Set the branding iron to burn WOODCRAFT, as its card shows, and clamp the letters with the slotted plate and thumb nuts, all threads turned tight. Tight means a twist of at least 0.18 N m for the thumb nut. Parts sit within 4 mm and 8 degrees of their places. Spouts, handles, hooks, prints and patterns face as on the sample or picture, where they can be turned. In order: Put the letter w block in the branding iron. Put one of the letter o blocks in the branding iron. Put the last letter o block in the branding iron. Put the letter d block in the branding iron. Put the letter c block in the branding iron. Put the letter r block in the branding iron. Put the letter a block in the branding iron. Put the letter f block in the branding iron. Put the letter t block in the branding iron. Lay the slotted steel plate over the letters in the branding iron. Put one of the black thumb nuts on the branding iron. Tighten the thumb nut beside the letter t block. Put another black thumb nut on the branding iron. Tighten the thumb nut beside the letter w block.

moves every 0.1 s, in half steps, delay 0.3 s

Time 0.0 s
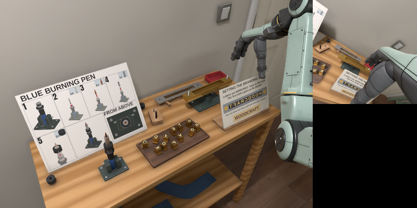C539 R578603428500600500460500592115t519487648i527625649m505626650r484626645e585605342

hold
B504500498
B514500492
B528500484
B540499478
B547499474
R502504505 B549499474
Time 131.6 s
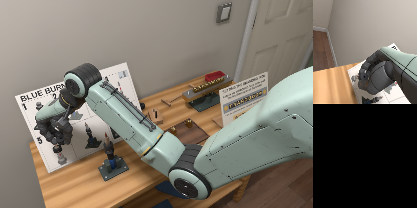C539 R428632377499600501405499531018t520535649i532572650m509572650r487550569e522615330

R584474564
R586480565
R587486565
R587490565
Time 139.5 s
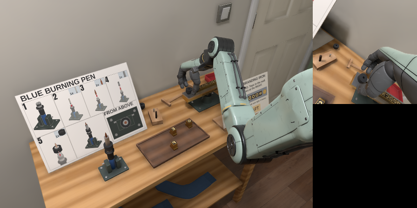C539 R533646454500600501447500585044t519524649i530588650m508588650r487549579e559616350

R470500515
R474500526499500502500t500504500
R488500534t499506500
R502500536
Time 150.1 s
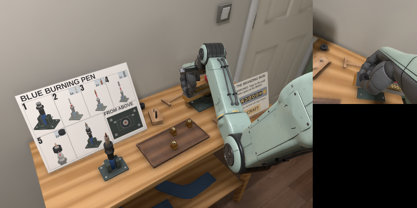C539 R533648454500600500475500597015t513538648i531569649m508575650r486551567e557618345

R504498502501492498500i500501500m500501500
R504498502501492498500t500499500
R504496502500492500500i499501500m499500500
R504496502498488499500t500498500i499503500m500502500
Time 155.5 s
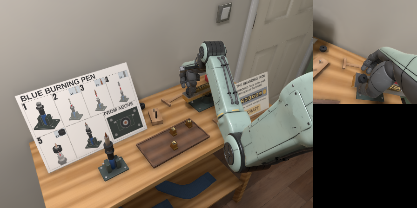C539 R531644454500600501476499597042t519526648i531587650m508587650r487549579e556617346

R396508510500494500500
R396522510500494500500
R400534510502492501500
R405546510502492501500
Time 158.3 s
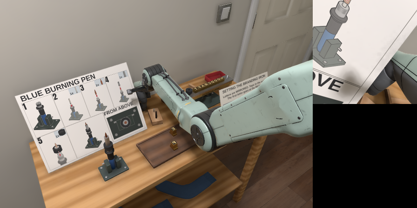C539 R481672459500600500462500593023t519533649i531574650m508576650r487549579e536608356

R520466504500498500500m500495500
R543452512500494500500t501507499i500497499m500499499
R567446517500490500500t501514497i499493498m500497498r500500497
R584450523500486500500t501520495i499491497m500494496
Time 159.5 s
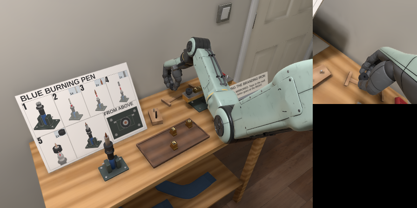C539 R522650469500600501443499582017t520535648i531572650m508572649r487549572e555608363

R600478525500486500500
R602478526498486499500
R600480525499486497500r500501499
R600484525501486498500
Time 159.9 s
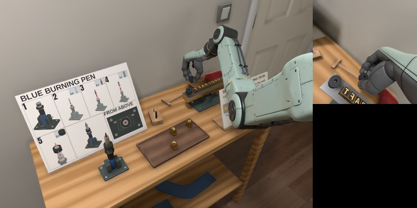C539 R544644475499600500435499576017t520535648i531572650m508572649r487550568e565602371

R599488527500486500500
R596492525500486500500
R586498521500488500500
R563506516500492500500
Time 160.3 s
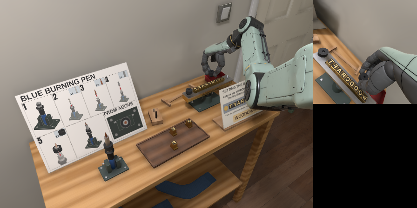C539 R569640482500600500425500567017t520535648i531572650m508572649r487551567e577591380

R539514510501494498500
R517512505
hold
Rt501523493i497488496m500490496
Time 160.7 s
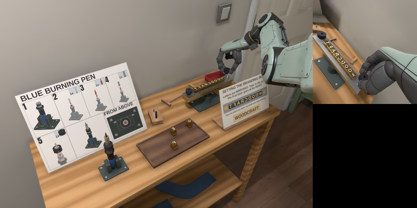C539 R582642485500600500421500562017t520535648i531572650m508572649r487551567e586579387

Rt501517495i498491497m500493497
hold
R500502500
R500506500
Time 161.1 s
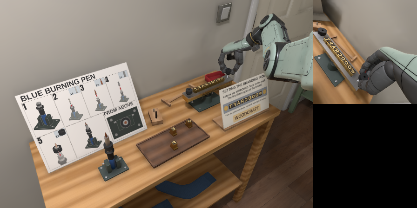C539 R582642485500600500421500562018t519535648i531572650m508572649r487551567e586578388

R499506502
R499504502
R498502499
hold
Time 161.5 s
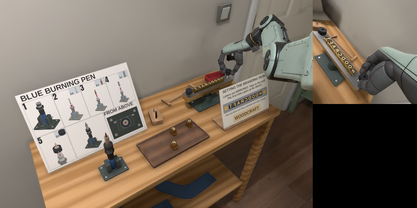C539 R582644485500600500421500562018t520535648i531572650m508573649r487551567e586578388

R501502498
R503500499
R503500499
R502500501
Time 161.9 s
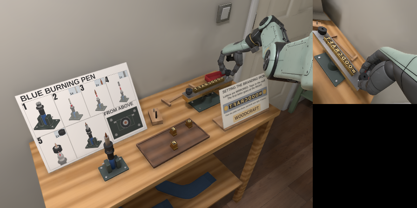C539 R582644485500600500421500562018t520535648i531572650m508573649r487551567e586578388

R501502503
R498502504
R498504499
R499506497
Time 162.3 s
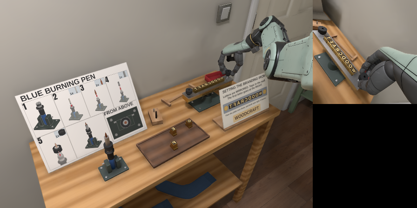C539 R582644485500600500421500562018t520535648i531572650m508573649r487551567e586577388

hold
hold
hold
R500504500
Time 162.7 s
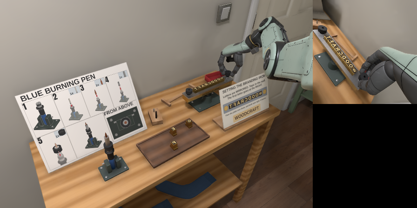C539 R582645485500600500421500562018t520535648i531572650m508573649r487551567e586578388

R500508500
R500510500
R500510500500502500500
R500506500500516500500
R500504500500532500500t501520494i498490496m500491496
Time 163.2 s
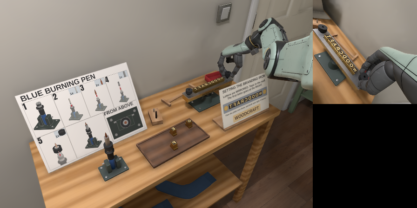C539 R582647485500600500421500562018t520535648i531572650m508573649r487551567e586577388

R500504500500542500500t502523493i497488496m500490496
R500504500500550500500t502525492i497487496m499488495
R498504499500554500500
R498504499500552500500i498487495m499489495
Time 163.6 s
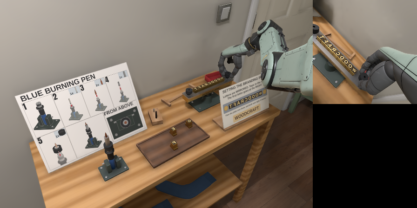C539 R582647485500600500436500577018t519535648i531572649m508572649r487551567e584587382

R498504499500546500500
R500504500500538500500t502519494i498490496m500492496
R501504498501524498500t501507498i499497499m500497499
Rt501500500i500501500m500501500
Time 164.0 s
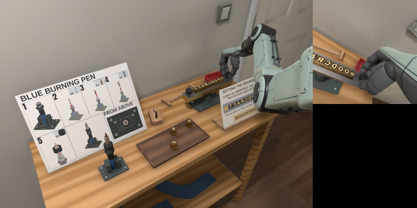C539 R582647485500600500469499595017t519535648i531571649m507572649r487551567e578597374

Rt500499500
Ri500501500
Rt500499500m500501500
Rt500497500i499503500m500503500
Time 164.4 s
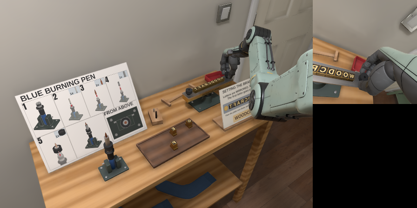C539 R582647485500600501479499598021t519533648i531573650m508574649r487551567e576599372

Rt500493500i499509500m500509500r500499503
Rt500491500i500515500m500515500r500498507
Ri500512500m500511500r500497508
Rt501497500i500505500r500499507
Rt501500500r500500505
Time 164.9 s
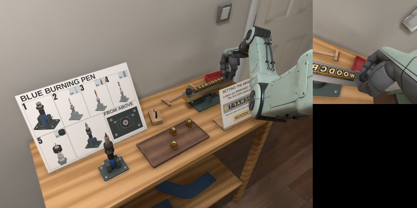C539 R582648485500600501479499598037t519526648i530583650m508583649r487550571e576599372

Rr500500503
R497496501r500500502
R500492500
R500490500
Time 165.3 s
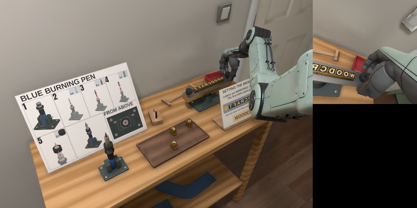C539 R582648485500600501479499598045t520524648i531588650m508588649r487549579e576599372

R500490500
hold
hold
hold
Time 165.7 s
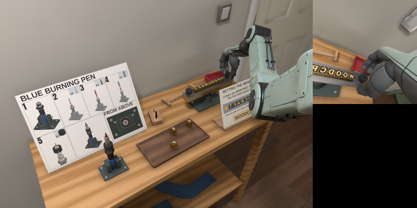C539 R582646485500600501479499598045t520524648i531588650m508588649r487549580e576599372

hold
R495500507497500501500
R487500514
R481500520
R475500522
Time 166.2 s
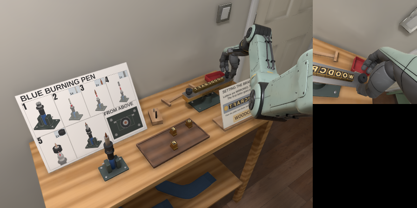C539 R582646485500600500479500598045t520524648i530588650m508588649r487549580e576598373

R476498527t500502500
R482498532t500505500
R500500535t499506500
R515500532t498506500m501499501
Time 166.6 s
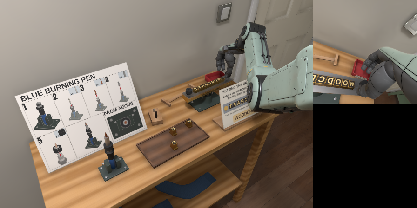C539 R577645490500600499479501598049t520520649i531588650m508588649r487549580e575594377

R530500521t495505500
R537500509
R538500492t494499500
R531502478t495495500
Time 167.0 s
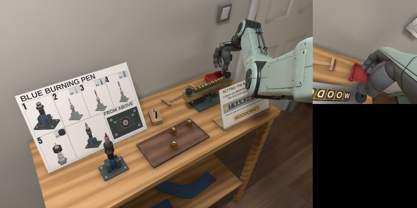C539 R578645497500600499479501598040t523528649i531588650m508588650r487549580e576587383

R516502468t497492500
R503502462t499491500
R487504464t502491501
R472502473t505492501
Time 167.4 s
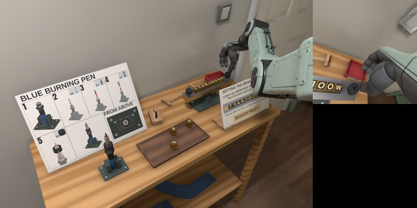C539 R585645494500600500479500598038t515531648i531588650m509588650r487549580e579590381

R465502490t507495501
R464504504t507499501
R471502518t507503500
R481502529t505506500
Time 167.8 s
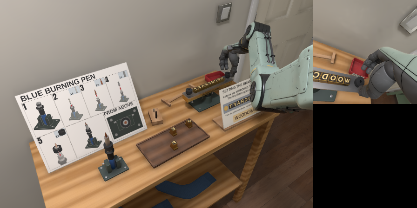C539 R581645488500600500479500598050t515518648i530588650m509588650r487549580e576596376

R499502532t503507500
R513500530t500508500
R526500520t497507500
R535500510t493505499
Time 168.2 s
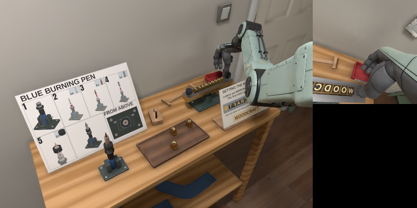C539 R576646494500600499479501598048t524520649i531588650m509588650r487549580e575591381

R537500494t491500499
R533500479t492496500
R519502467t494493501
R504502460t497490501
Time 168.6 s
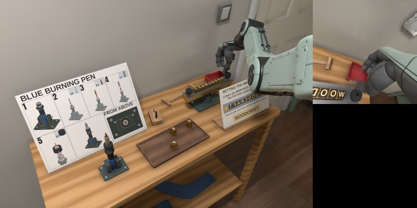C539 R582645497500600500480500598036t522532648i530588650m509588650r487549580e578587383

R487502464t500489501
R474502474t504490502
R463504489t506494501
R464504502t507498501
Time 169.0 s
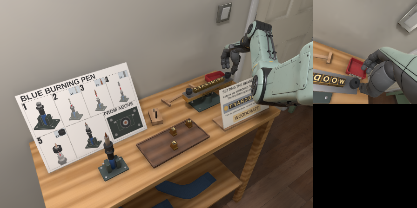C539 R584645490500600500480500598043t513526648i530588650m509588650r487549580e578594377

R471504516t507502500
R479502528t506505500
R497500533t503508500
R513500531t500509500
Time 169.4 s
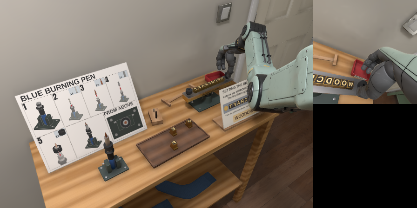C539 R577645490500600500479500598052t519516649i530588650m509588650r487549580e575594377

R526500522t498508500
R537500509t494506499
R540502493t492502499
R531500478t493498500
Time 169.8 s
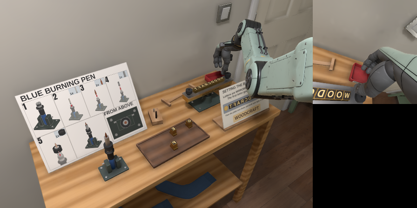C539 R578645497500600499479501598043t527526649i530588650m509588650r487549580e576587383

R517502466t494493501
R504502460t496489501
R487502464t500488501
R474504474t503489501
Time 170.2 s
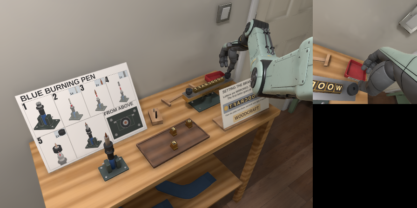C539 R585645494500600500480500598035t517533647i530588650m509588650r487549580e579590381

R464504487t505493501
R462504501t506497501
R469504517t506500501
R479504528t506503501
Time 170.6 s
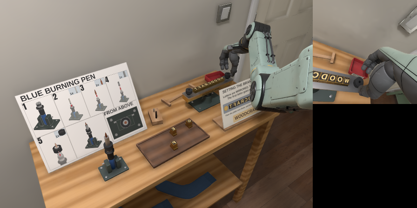C539 R581645489500600500479500598048t514520648i530588650m509588650r487549580e576596376

R498504532t504506500
R514504530t502509500
R527502522t498509499
R537502511t494507499
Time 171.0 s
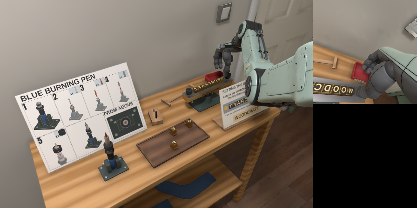C539 R576645494500600499479501598052t524517649i530588650m509588650r487549580e575591381

R539502495t491503500
R535500478t490499500
R519502467t492494501
R504506460t494491501
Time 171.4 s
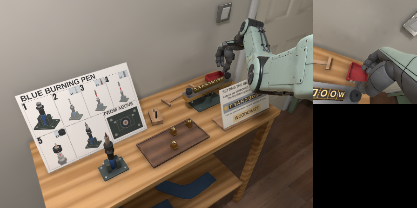C539 R582645497500600500480500598037t524532648i530588650m509588650r487549580e578586384

R488504467t499490501
R475506472t502488502
R467506486t504489502
R463508495t508490502
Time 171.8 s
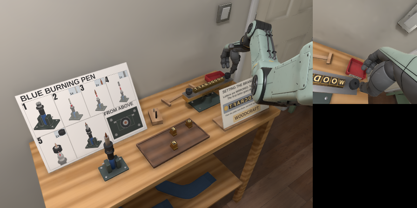C539 R583645490500600500480500598039t512529648i530588650m509588650r487549580e578594378

R465504496t511492501
R471498492499498502500t511501501m500497500
R489496491500492500500t505507500i500496500
R505494493500484500500t500510499i500498500m500497499r500500499
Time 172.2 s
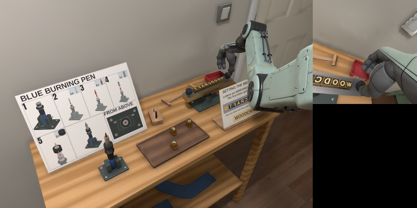C539 R578644489500600500479500598048t515520649i530588650m509588650r487549580e575595376

R513496495501476503500t499502500i500500501m500499500r500499500
R514498493499470502500t499501500i500499500
R512498492500466500500t500508498i500496499m499496499r500500499
R512498492500464500500t500501500i500498500m499500500r500501500
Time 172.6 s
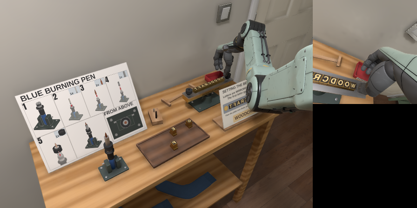C539 R577643488500600500468500595038t520528649i531586650m508584650r487548579e576595377

R514496493500464500500m500501500
R515498491500466500500r500500501
R514500493499468502500
R509500493499472502500
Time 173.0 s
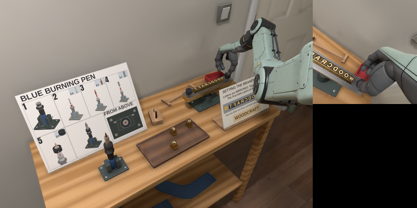C539 R580643486501600500443500582035t519529648i531584650m508583650r487549579e581590380

R506500496500484500500
hold
hold
hold
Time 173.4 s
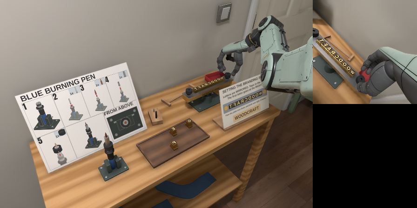C539 R582643485500600500428500569037t519528649i531584650m508584650r487548580e585584384

R500514500500498500500
R502526501
R502518501500498500500
R500504500
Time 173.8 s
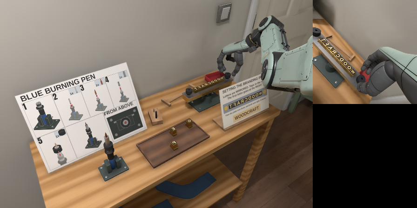C539 R582644485500600500427500569037t519528649i531584650m508584650r487548580e585583385

hold
hold
hold
hold
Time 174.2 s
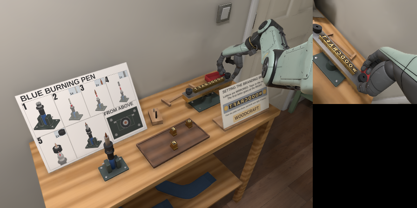C539 R582647485500600500427500568037t519528649i531584650m508584650r487548580e585582385

R500506500t500504500i500496500m500496500
R500508500t500506500i500494500m500495500
R500504500i500494500m500495500
Rt500505500i500494500m500495500
Rt500504500i500494500m500495500
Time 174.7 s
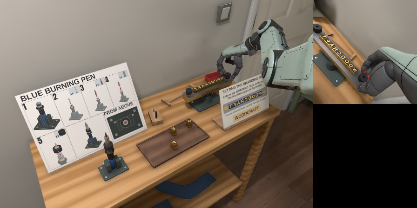C539 R582648485500600500427500568032t519530649i531582650m508582650r487548580e585582385

Rt500499500i500494500m500495500
Rm500499500
R500500500500502500500t501515496i499494498m500494497r500500498
R501502498500514500500t503530490i498488495m499488494r500500496
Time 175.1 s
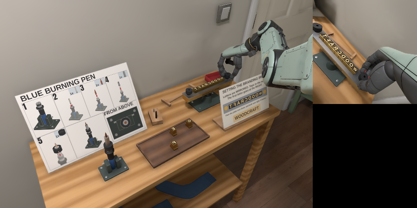C539 R582648485500600500427500568022t520534649i531575650m508576650r487548580e585582385

R501500498500528500500t504540484i497483493m499483492
R500498500500538500500t505537485r500500496
R499498502500544500500m499482492r500500497
R499498502500546500500r500500497
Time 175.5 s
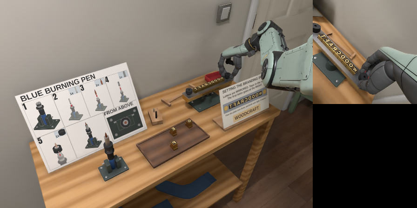C539 R582648484500600500435500576017t518537648i531572650m508575649r487549576e584587382

R502498501500548500500r500501497
R502498501501548498500
R502498501501548498500t510536485r500501497
R502498501500546500500
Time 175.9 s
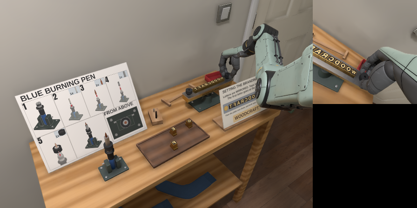C539 R582648484499600500460500592017t516537648i531571650m508576650r487549573e579597374

R504498502500546500500t513536485m499481491r500501497
R504498502500542500500
R504498502501534498500
R504498502499520497500t515536485r500501499
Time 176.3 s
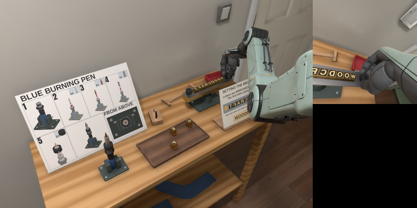C539 R582648484499600500495500600016t514538648i531571649m508576650r487550569e574602370

R504498500498508499500
hold
Rt517536485
Rt513528491i497489496m499485494
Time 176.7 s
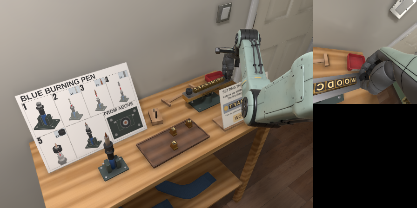C539 R582648485500600500515500599016t513538648i531570649m508576650r487551567e571602369

R504498500500498500500t505510498i499496499m500495498
R504498500500494500500t499500500i500501500m499500500
R504498500498492499500t500500499m500501500
R504498500498492499500t501500500i500501500
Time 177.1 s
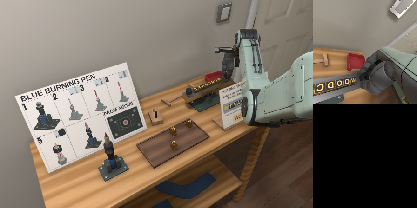C539 R582648485500600500514500599017t513537648i531570649m508576650r487551567e571602369

R504498500500492500500t501500500i500501500
R504498500500488500500t500498500i500503500m500502500
R504498500500474500500t502494500i500509500m500507500r500499504
R503498499500460500500t504492500i500514500m500509500r500499506
